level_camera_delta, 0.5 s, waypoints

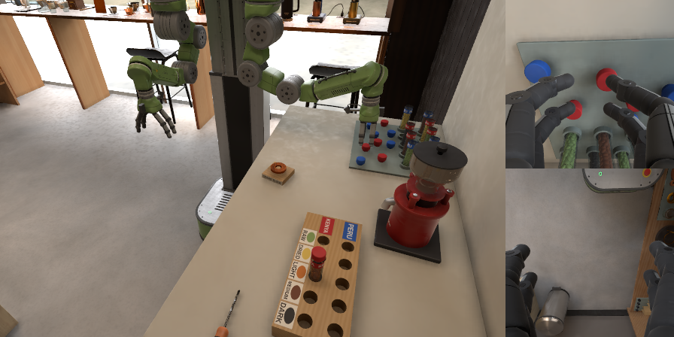R -419 613 1081, 0 100 0, 94 0 -35, 126, tips 18 -74 147, 18 74 147, -18 74 147, -18 -74 147. L 421 635 999, 10 99 -5, 38 1 93, 34, tips 18 25 147, 18 -25 147, -18 -25 147, -18 25 147. Base. Camera 711, -2 61 79, 100 3 0

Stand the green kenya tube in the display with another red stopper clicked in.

R500500501500500500500 L514514526500494499499t500500500i500500500m500500500r500500500 B500500500
